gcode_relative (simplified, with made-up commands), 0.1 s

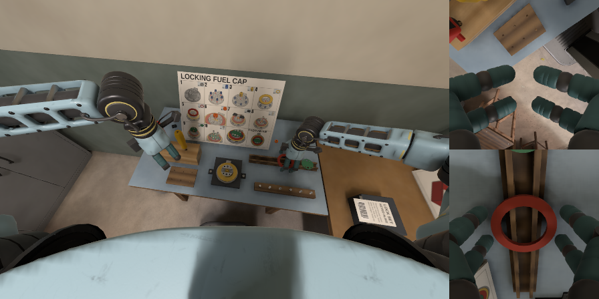R 415 -271 25, 0 0 -100, -99 14 0, 73, tips 18 -45 131, 19 45 132, -19 44 131, -19 -45 131. L 334 179 226, 0 0 -100, -71 -71 0, 15, tips 19 16 109, 19 -16 109, -19 -15 109, -19 16 109. Base. Head 0 60. Camera 120 0 635, 50 0 -87, 0 -100 0

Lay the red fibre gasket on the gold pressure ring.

T1 G91 G1 X0.0 Y0.0 Z0.0 A0.0 B0.0 C0.0 S52.4
T1 M100 (thumb) 0.0 3.3 0.0
T1 M100 (index) 0.0 -3.6 0.0
T1 M100 (middle) 0.0 -3.1 0.0
T1 M100 (ring) 0.0 3.0 0.0
